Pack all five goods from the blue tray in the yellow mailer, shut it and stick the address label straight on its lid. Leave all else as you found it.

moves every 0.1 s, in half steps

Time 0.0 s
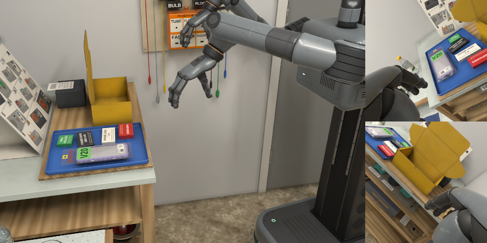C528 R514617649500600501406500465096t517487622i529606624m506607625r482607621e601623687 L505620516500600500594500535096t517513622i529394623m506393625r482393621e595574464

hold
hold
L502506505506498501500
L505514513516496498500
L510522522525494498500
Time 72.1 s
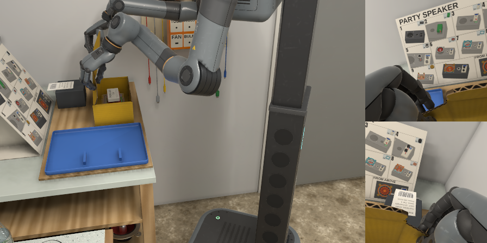C528 R411621629501595469403508521001t517537622i524553623m506557623r486559622e523579634 L425620552489595529582492556008t517465623i525441625m506441624r486440621e510592486

R512500497491546485500e509506495 L513500510514456488500t501488496i499507498m500504499r500502499e510514552
R515502496491544485500e506504501 L513502510514456488500
R518502494491544485500m500498499e505504498 L512502512514454488500i500503499
R518502493490544483500t501507498i500497499m500499500e501502494 L514502513514454488500r500502499e496504540
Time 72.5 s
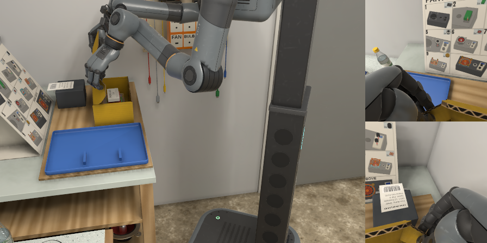C528 R415621628500593463417521551000t516538623i524553624m506556624r487557622e525580634 L428621555487593535558478579001t517461622i524446623m506442624r486440621e513594497

R517502492490544483500t501505499i500498500r500497499e496498498 L513502514515456489500t502492498m500503499e481498520
R515504489490544483500t501504499i500499500e492498494 L510502513516458487500e475496513
R514504488489542480500t501502499i500499500m500499500r500498499e489494495 L507502514517458486500r500501500e475496513
R514504487484540480500t501501500m500501500e483490499 L506502516523460488500i500503499e480496507
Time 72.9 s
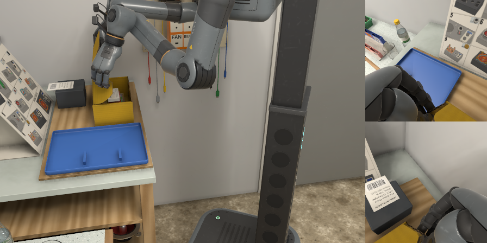C528 R418621625499589455441536572002t517537623i524554624m506557624r487557621e523580633 L430621558483589542528464589001t517461622i524446623m506442624r486440621e508594501

R514506488479536478500i500499500r500499500e483486504 L508504517527464488500t501491497e489498500
R513508486478536475500t500501500i500500499r500501500e479484504 L506504518530464487500r500501500e490498498
R513508484480534476500t500501499i500501500r500499500e481486503 L506506518528466486500e493498497
R520514489481526488500e508506501 L513512516523474497500e513502495
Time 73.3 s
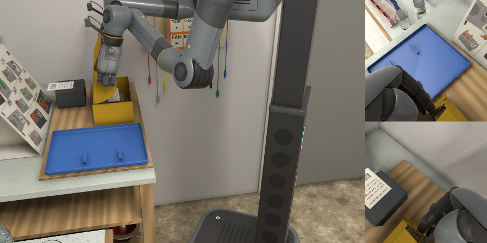C528 R420622623499583444466553578005t517535624i524555624m506558624r487557621e519577634 L431622561478582552503447585004t516463623i524445623m506441625r486441621e506593500

R529522493481518505500i500499500e543528501 L524520515515482511500e540508489
R540534498482510523500t501506499i500496499m500499500r500499499 L539532517506490527500e563510479
R545542502486502538500t501511497i500494498m500498499r500498499 L545540517499496539500t504487496i500502500r500501500e572508468
R542548503489498545500t502515496i499493498m500497499 L542546514494502545500e571504467
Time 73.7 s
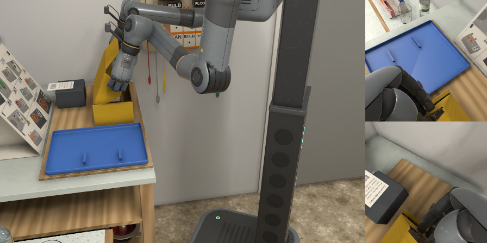C528 R428628623479573435462555574006t516534624i524556624m506557624r487554620e535586635 L438628564455573552507445583006t515465623i524444623m506441625r486442621e517595496

R534548502490498548500t502513496 L535548510491504546500e568502479
R525546502495498548500t503511497i499494498m500499500 L526546505486504544500e557500489
R518542503501496544500t503509497 L521540502483504539500e546498500
R508528501502496527500t503508498i500495499r500501500 L511526500490504524500e530498502
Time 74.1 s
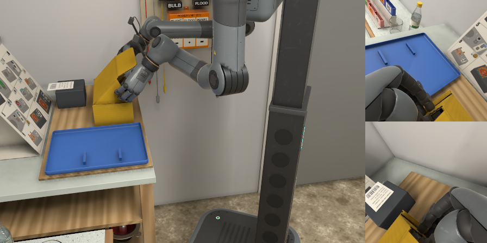C528 R433636625457562434446541573005t516534623i524555624m506557624r487554620e556592632 L444635564435561545523460589005t516464623i524444624m506441624r486442621e529595494

R501512498501498509500t502507498i500496499 L504512502
Lt504488496i500505498r500501500
Rt502506499i500497499m500501500 L498504499
R497504497r500501501 L498504499500502500500
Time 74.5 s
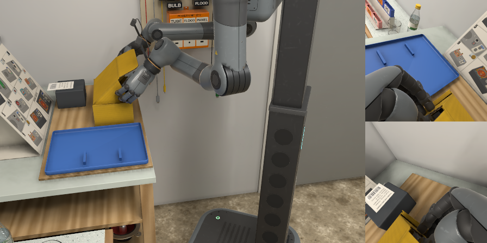C528 R433636625456561434445540574005t516534623i524555625m506556624r487554620e558593631 L444636564434560545524460589005t516464623i524444623m506441624r487443621e531595494

Rt502505499
Ri500498499 Lt503491497i500503499m500503499r500501500
Rt502504499r500499500 L498504499501502498500t501497500i500501500m500501500r500501500
Lt500501500i500499500m500499500r500499500
Rt502506498i500497499m500499500 Lt500501500i500499500m500498500r500498500
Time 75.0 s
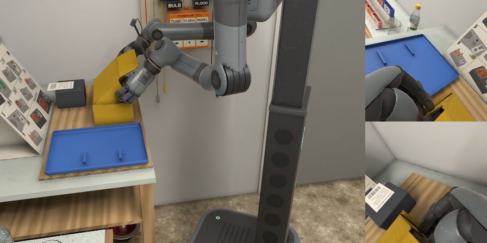C528 R433636625456561434445540573006t516534624i524556624m506557624r487555621e558593631 L444636564434560545524461589007t516465623i524443624m506441624r487443621e531595494

Rt502508498i500496499r500499500 Lt500501500i500498500m500497500r500497500
Rt502509498i500495499 Lt500502500i500497500m500497500r500496500
Rt502510497i499494498m500498499r500499499 Lt500506500i501493500m500494500r499492500
Rm500499499r500499499 L498500499t500512500i501486501m500489500r499487500
Rt502508498i500495499m500499500 Lt500516500i502483501m500485500r499486500
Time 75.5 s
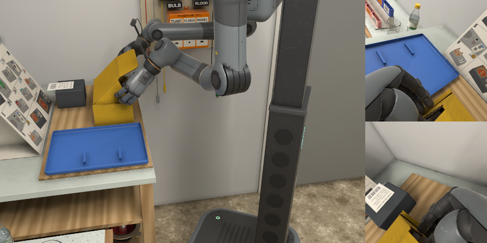C528 R433636625456561434445540573005t517535623i524555624m506557624r487553620e558593631 L444636564434560545524460589017t516470623i525438623m506435624r486436621e531595494

Rt502507498i500496499r500501500 Lt500518500i502482501m500483500r499487501
Rt502508498 Lt500518500i502482500m500483500r499485501
Rt502507498 Lt500518500i502482500m500483500r498482500
Rt502506499i500497499m500501500 Lt501518500i502483500m500483500r498481499
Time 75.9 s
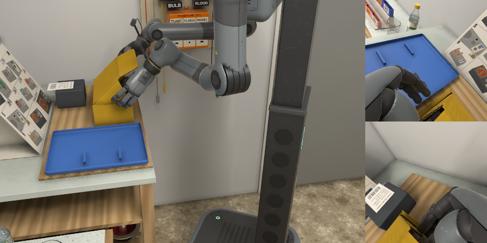C528 R433636625456561434445540574005t517534623i524555624m506556624r487554620e558593631 L444636564434560545524460589067t516495624i527411625m506411625r484414622e531595494

Rt502505499r500501501 Lt501517498i501485499m500483500r498481499
Ri500498499 Lt501512498i501490499m500487500r499489500
Rt501504499 Li501494499r499493500
Rr500499500 Lr500496500
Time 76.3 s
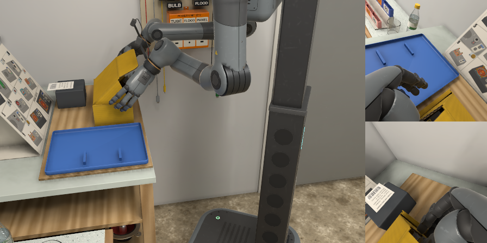C528 R433636625456561434445540573006t517534624i524555624m506557624r487555621e558593631 L444636564434560545524460589096t517512622i529394624m506394625r482396621e531595494

Rt502506499m500499500 Lt500501500
Rt502508498i500496499
Rt502509498r500499499
Rt502507498
hold
Rt501505499i500497499r500501500 L502498501
L523486503
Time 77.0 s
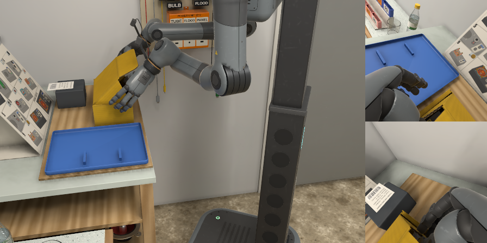C528 R433636625456561434445540573005t517534624i524555624m506557624r487553620e558593631 L444636564434560545524460589096t517513622i529394623m506393625r482393621e531595494

Rt501504499m500501500 L543474501
Ri500498500r500501501 L545466476
L536468446501502498500e564482462
L514480441499518491500e570478465
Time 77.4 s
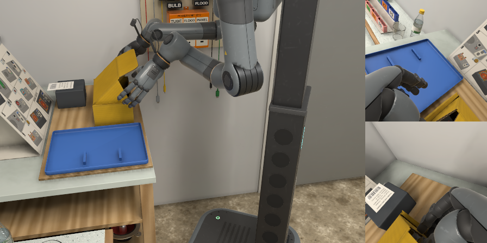C528 R433636625456561434445540573006t517534624i524555625m506558624r487555621e558593631 L453629559435561546525460588096t517513622i529394623m506393625r482393621e541593489

Rm500499500r500499500 L493490449500532485500e539478456
L480496461500542480500
Rt501504499i500498499 L470498470501544478500
Rt501503499 L461496479501546478500
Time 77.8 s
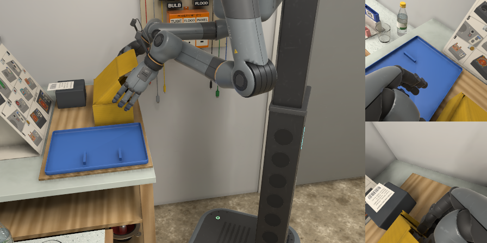C528 R433636625456561434445540573006t517533624i524555625m506557624r487554621e558592631 L451628551456567559541456580096t517513622i529394623m506393625r482393621e543589478

Ri500499500m500501500 L451490492499546478500
Rt501504499 L438484508499546478500e395498475
Rt501507498i500497499m500500499r500499500 L424478526499546478500e373498491
L415474542499544478500e362496517
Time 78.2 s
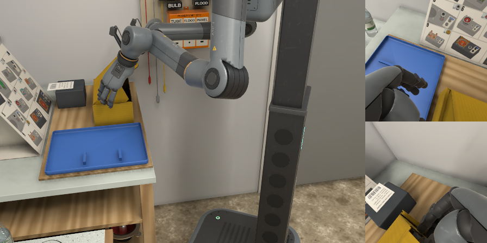C528 R433636625456561434445540573006t517534624i524556625m506557624r487554621e558593631 L439625553494572569560447560096t517513622i529394623m506393625r482393621e521588472

Rt501508498i500496499m500499500 L411474555501544478500e360490538
Rt501510497i500495498m500498500r500499499 L417484567501544478500
Rt502513497i499493498r500498499 L429498574499546478500
Rt502512497 L447518584499546478500
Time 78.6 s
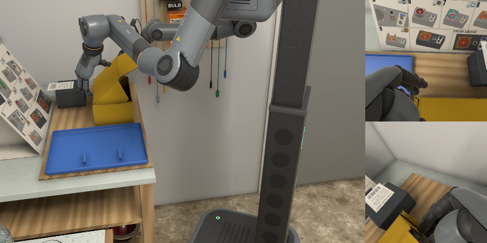C528 R433636625456561434445540574005t517535623i524555624m506557624r487552620e558593631 L422622567530570565567436538096t517513622i529394623m506393625r482393621e492584484

Rt502511497i500494498r500499500 L460536589501544478500
Rt501508497i500495498r500501500 L471550594500544480500
Rt501506499i500496499m500499500 L479556589499542482500
Rt501505499i500497499m500501500 L496548559500526489500
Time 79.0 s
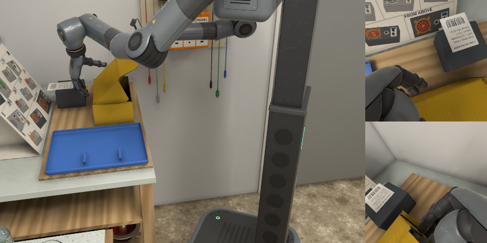C528 R433636625456561434445540574005t517534623i524555624m506556624r487553620e558593631 L416631586560563550565426515096t517513622i529394623m506393625r482393621e474576506

L511536526499510497500
Rt501505499r500501500 L521530507499502508500
Rt501504499i500499500 L520522500497498516500
L513514499497498512500
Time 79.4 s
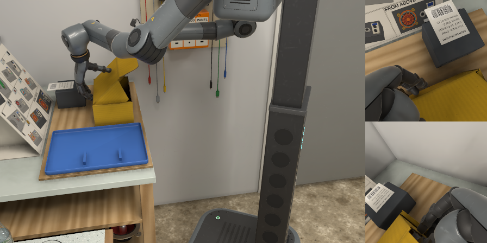C528 R433636625456561434445540573006t517534624i524555624m506557624r487554620e558593631 L419636590561564546567427512096t517513622i529394623m506393625r482393621e475577509

Rr500501500
L501504503
L502504501500500500500
R497502497 L502502501r500501500
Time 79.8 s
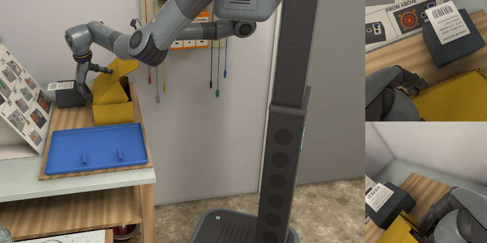C528 R433636625456561434445540573007t517533624i524555625m506558624r487555620e558593631 L420637590558567546570430514096t517514622i529394623m506393625r482392621e476578508

R498500499500500500500r500501500
Lt500499501
R499500497 Lr500502501
R499500497 Lt499498501
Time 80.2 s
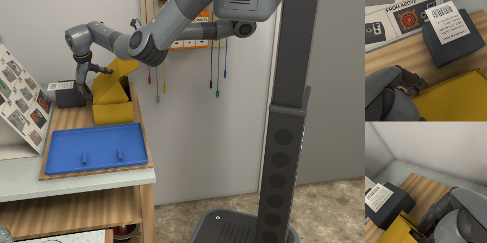C528 R433636625456561434446540574007t516533624i524556625m506558624r487555620e558593631 L420637590558567546570430513096t517514621i529394623m506393625r482393621e476578508

Rt501503499r500501500
Rt500501500i500499500
Rt500499500i500501500 Lt500498501
Rt500499500m500501500r500501500
Rt500498500i500502500m500503500r500502500 Lt500497501
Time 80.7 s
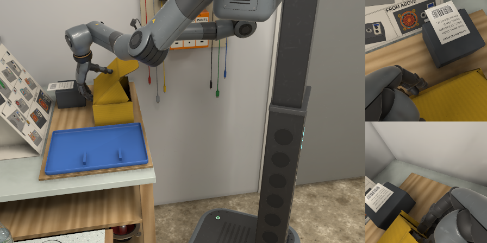C528 R433636625456561434446540574008t516532624i524556625m506558624r487556620e558593631 L420637590558567546570430513096t517514622i529394623m506393625r482393621e476578508

Rt500498500i500503500m500503500r500503500
Rt500496500i501506500m500505500r500505500
Ri501509500m500505500r499507500 Lr500502501
Ri501509500
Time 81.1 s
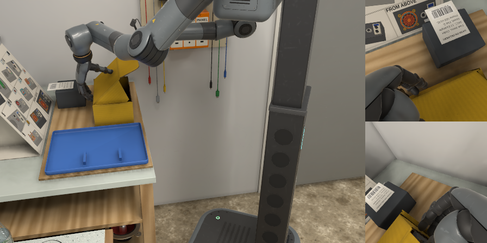C528 R433636625456561434445540573018t516529624i525562625m506563624r486562620e558593631 L420637590558567546570430513096t517513622i529394623m506393625r482393621e476578508

Rt501500500i500504500 Lt500497501
Ri500499500 Lr500502500
Ri500498500
R502498501r500500501
R519490506
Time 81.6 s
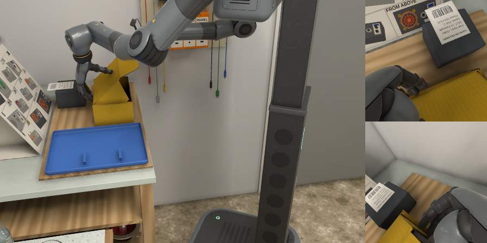C528 R433636625456561434445540573020t517529624i525565625m506565624r486565621e558593631 L420637590558567546570430513096t517513622i529394623m506393625r482393621e476578508

R542478514
R564476523
R579480529500498500500
R572478520510484498500
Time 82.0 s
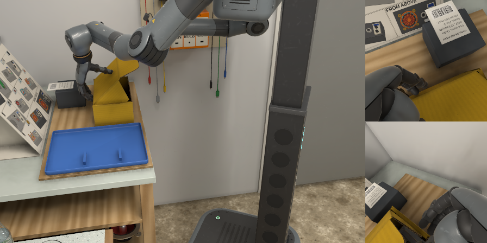C528 R448631630457562434444539573020t517529624i525565625m506565624r486565621e570592634 L420637590558567546570430513096t517513622i529394623m506393625r482393621e476578508

R554470506521466496500
R544466495527456494500 L501502503499500502500
R541464491527456492500e512458573 L501502503500500504500
R537464485527456492500 L502502501499500506500
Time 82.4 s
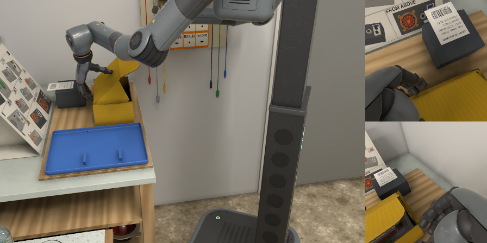C528 R457625629477574437427530562020t517529624i525565625m506565624r486565621e577585647 L420637590558568546571431513096t517513622i529394623m506393625r482394621e476578508

R535466480527454492500 L504502502499500506500
R531470474527454492500 Lr500499500
R524472469527456492500
R519476465527456492500
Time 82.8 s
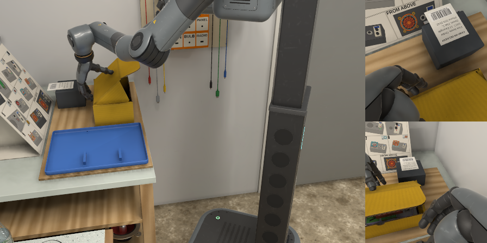C528 R465618624501587451411523540020t517529624i525565625m506565624r486565621e574577658 L420638590556569546572432513096t517513622i529394623m506393625r482393621e477578507

R517480461528456495500
R514484458528456495500
R513490454527456492500
R510494450527456492500 L500502500
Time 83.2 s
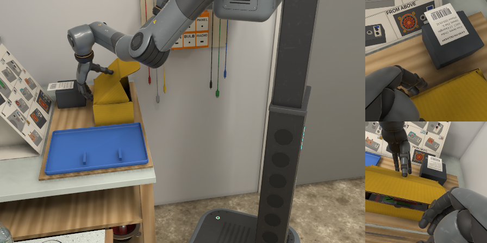C528 R468615615518595474403522513020t517529624i525565625m506565624r486565621e565574663 L420638590556569546572432513096t517513622i529394623m506393625r482393621e477578507

R507498449527458492500
R507498449527458492500
R507500449527458494500
R504502465519472497500
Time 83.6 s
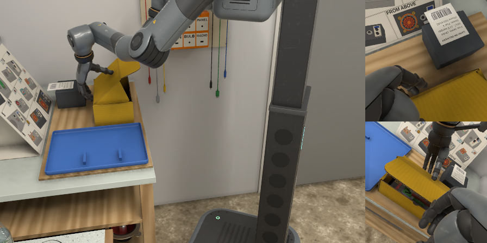C528 R470615604527596504405528484020t517529624i525565625m506565624r486565621e551573662 L420638590556569546572432513096t517513622i529394623m506393625r482393621e477578507

R501500487507488499500
hold
Lt500497501
R500502500
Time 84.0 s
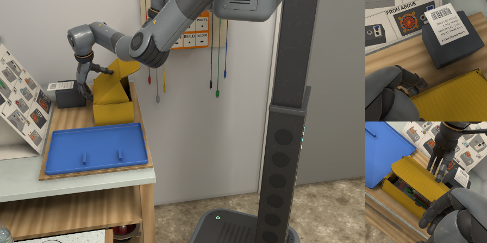C528 R470615603528596507406528482020t517529624i525565625m506565624r486565621e549573662 L420638590556569546572432513096t517513622i529394623m506393625r482393621e477578507

R493508495499502502500 L500502500499500502500
R485516489498502504500 L499502497
R488524493498502506500
R497530497498500506500
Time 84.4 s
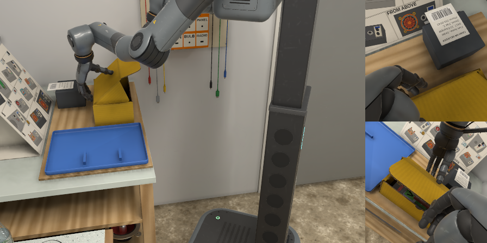C528 R468619602525597505405525483018t517529624i525565625m506562623r486565621e549574660 L420638589556569546573433513096t517513622i529394623m506393625r482393621e477578507

R504532502499500506500m500503501 L498500499499502497500
R504534502499500506500 L496500500500502496500
R500536500498500506500m500505502 L494500499502500496500
R498536499498500506500m500506502 L494500498502500496500t500501500
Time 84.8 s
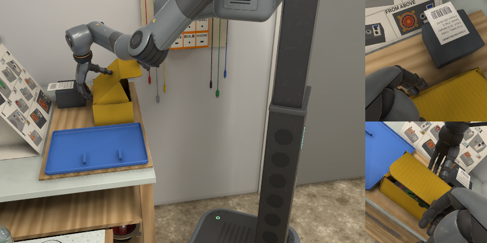C528 R469626602520598504404520483019t517529624i525565625m506562624r486565621e553576660 L420638589558567546571430513096t517511623i529394623m506393625r482393621e476578508

R496534498499500508500 L496500498500500496500
R494534499498500510500m500506502 L497500501501500494500t500502499
R490532498497500512500 L496500500
R486532496497500512500m500506501 L496500500502500496500
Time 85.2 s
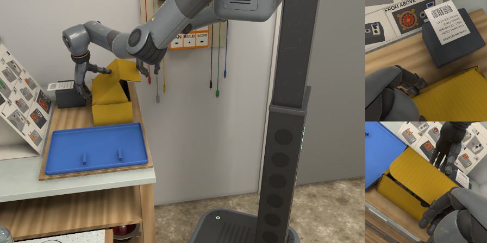C528 R468631602513599503402513483020t517529624i525565625m506564625r486565621e558577658 L419637589560566546569428512096t517513622i529394623m506393625r482391621e475577509

R483530495497498512500m500506501 L498500499502500494500
R479526493496498514500 L498500499501500494500r500502501
R477524492497498516500 L496500500501498494500r500503501
R475522493497500518500m500504500 L497500501501498494500
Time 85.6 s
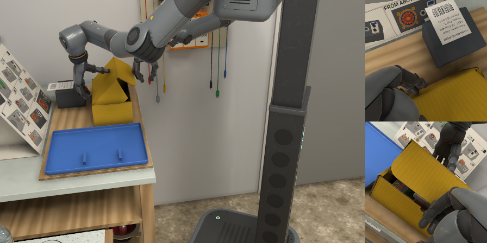C528 R463638601500600501402501483021t517529624i525565625m506567625r486565621e560580656 L418637589563563546566425512096t517513621i529394623m506393625r482392621e474576510

R475520493497500518500m500503500 L498500499502500494500
R474518495496500520500 Lr500503501
R472514494496500520500 L500500500501500498500
R472512494496498520500m500502501
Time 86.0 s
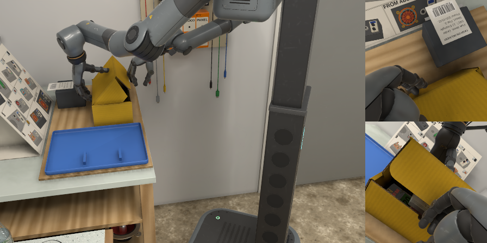C528 R457641600486599499403486483021t517529624i525565625m506566625r486565621e563583651 L418637589564561547564424511096t518513621i529394623m506393625r482392621e473575511

R470508494495498522500
R470506494496500524500 L504502502498500504500t499499500r500503501
R475502493495500526500 L508502501498500510500
R483500495494500528500 L514504502497500518500r500503500
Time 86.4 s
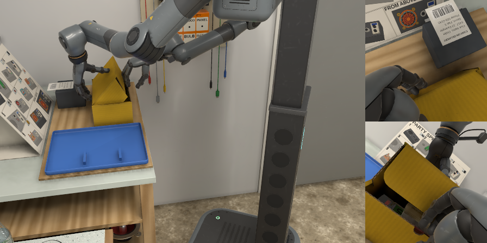C528 R450643599468595495407467483020t517529624i525565625m506565625r486565621e566588644 L418637589561564546567427512096t518513621i529394623m506393625r482393621e474576510

R491500496496500524500 L518508503495500526500
R501502498496500520500 L520510504494500530500t498500499r500502500
R504502500496498515500 L520510504494500530500t498502499
R506504501498498510500 L520512504496500531500t497504498
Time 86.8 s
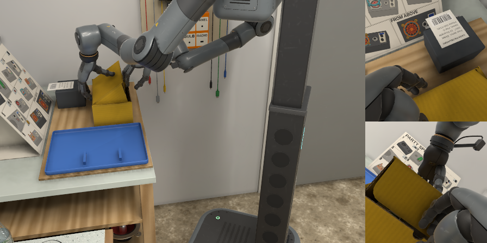C528 R450643598455589492412455484020t517529624i525565625m506564625r486565621e574592633 L421639590546577543581443515096t518513621i529394623m506393625r482395621e479580505

R504502502499500506500 L520514504494500528500
R502500501 L520514504495502526500r500499500
R507496503m500506501 L521516502494502528500
R518494503m500507501 L521518502493500532500t497502498r500499500
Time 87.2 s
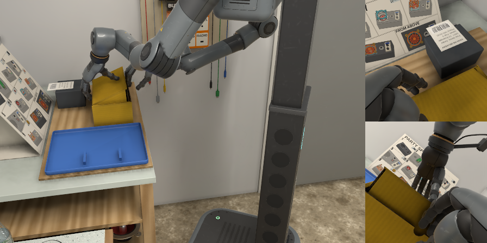C528 R452644599454588493413453484018t517529624i525565625m506562624r486565621e577592629 L422640590532585541589458516096t517514620i529394623m506393625r482394621e484583501

R531488504m500508501e529490514 L520518504495500533500r500499500
R544486508m500506501e540486517 L518516503496502531500
R547482507m500499500e543484516 L514514502495502526500t498502500
R539478506m500496500e536482518 L513514501496500524500
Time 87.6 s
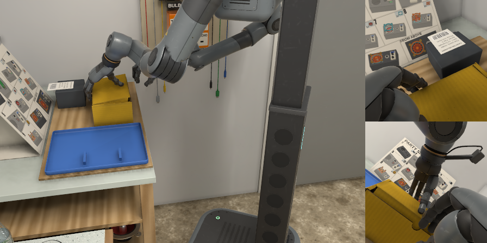C528 R461640600454588493413453484022t517529624i525565625m506568625r486565621e585590632 L425644590512592537597481518096t516516620i529394623m506392625r482392621e489586499

R526480505e523486517 L508512501498500521500t499502499
R515486504e515490511 L506512501497500516500
R508494501e508496506 Lt500500499
Re503498503
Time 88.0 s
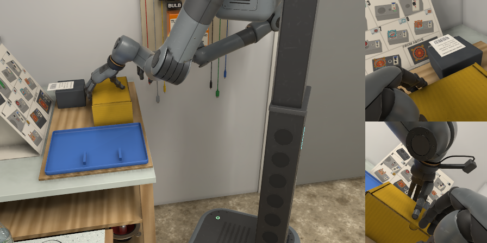C528 R464637601454588493413453484020t517529624i525565625m506566625r486565621e589587634 L425645590503593536598490518096t516517619i529393623m506392625r482393621e491587499

hold
hold
R491490537499516487500t500499500i500501500m500501500r500502500 L500480500i500502501
R480480572497534472500t500493500i501507500m500506500r499507500 L500458500e490494487
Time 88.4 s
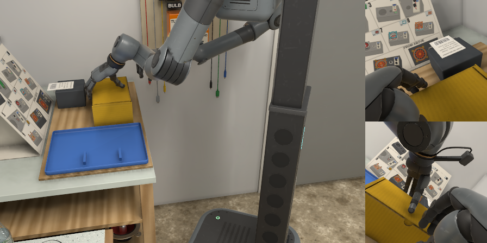C528 R463636606459591496409459492022t517528624i525566625m506566625r486566621e588587638 L425642590503593536598490518096t516517619i529394624m506392625r482393621e491587498

R476476586496540468500t500488500i501512500m500512500r499511500 L507446499502504501500t501498502
R477476584497538466500t500484500i501516500m500516500r499512500 L520448493504506500500t501497503i500499500
R478474582497538466500t500482500i502517500m500517500r499514500 L545460487508510497500t501497503
R479474580499538467500t500482500i502517500m500517500r499517500 L568472483511514494500
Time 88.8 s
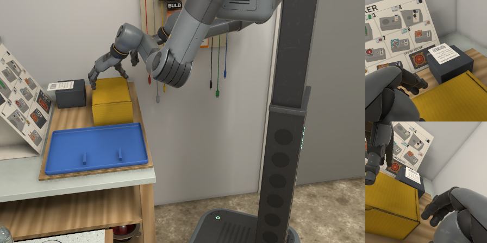C528 R459631623479598500404480517054t517512624i527583625m506583625r484580621e577583649 L430633589505592539598489513096t517513622i529395624m506393625r482393621e492587492

R480476583499538467500t500482500i502517500m500517500r498520500 L577478483514518493500e534498441
R480476578498536469500t500483498i502516499m500517499r498520499 L577480483514518493500e534494441
R486486548500522480500t500487497i501511498m500513499r499512499 L576482485514516493500e535494443
R495494517501508494500t500493498i501506499r499508499 L571484487513516495500e533492449
